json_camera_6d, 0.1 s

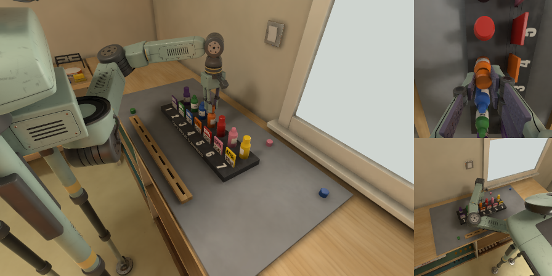R 21 -136 888, -2 77 64, -84 34 -43, 25. Base. Camera 606, 2 -77 -64
{"arm": {"position": [0.021, -0.136, 0.888], "rotation": [0.545, 0.543, -0.639, -0.838, 0.336, -0.430], "gripper": 0.025}, "base": [0.000, 0.000, 0.000]}

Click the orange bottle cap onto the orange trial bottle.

{"arm": {"position": [0.021, -0.129, 0.894], "rotation": [0.545, 0.543, -0.639, -0.838, 0.336, -0.430], "gripper": 0.017}, "base": [0.000, 0.000, 0.000]}
